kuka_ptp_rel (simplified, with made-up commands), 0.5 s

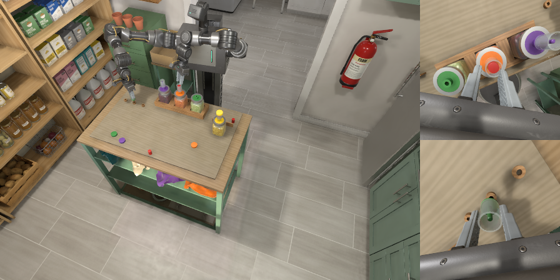R joints 128 56 -132 112 -73 15 0, 459 -431 96, 0 0 -100, -63 -77 0, 33. L joints 130 -1 -92 106 -68 24 -20, 417 -70 258, 18 -17 -97, -70 -72 0, 28. Torso joints 684. Base. Camera 1609 432 1341, -58 -15 -80, -24 97 -1

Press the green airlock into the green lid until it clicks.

R: PTP_REL {A1 -1.88, A2 -13.62, A3 6.18, A4 -4.87, A5 1.36, A6 6.31, A7 10.64}
R: GRIP(23.7)
L: PTP_REL {A1 -3.04, A2 12.67, A3 -4.08, A4 11.24, A5 -1.38, A6 -1.32, A7 1.22}
L: GRIP(41.9)
SET_torso({t1 2.0})
